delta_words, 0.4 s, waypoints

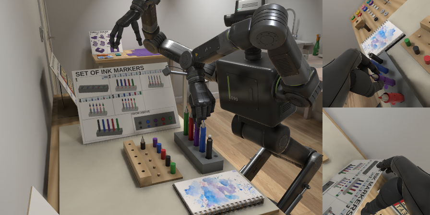R -139 164 1189, 0 100 0, -81 0 -58, 96, tips 15 -12 123, 21 106 124, 4 106 125, -13 107 122, -28 104 102. L 119 398 909, 0 100 0, -24 0 97, 5, tips 15 -32 124, 16 -60 126, 6 -44 67, -9 -40 59, -21 -41 54. Base. Camera 536, -1 35 94, 100 2 0

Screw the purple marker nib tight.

R near 1 tipaway 0 L near 1 cw 52 close 5t501485496i502515495m500500497r500499497l500500498 B500500500
